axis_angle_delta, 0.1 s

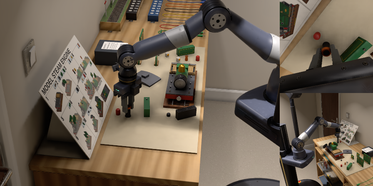R 333 559 896, 1 0 -100, 33 -95 0, 25. Base. Camera -940 1310 1904, 71 -45 -54, -54 -84 0

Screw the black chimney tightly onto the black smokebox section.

position: 0.0 -0.3 2.0; rotation: -0.04 0.02 1.00 0.7; gripper: 0.0
base: 0.0 0.0 0.0
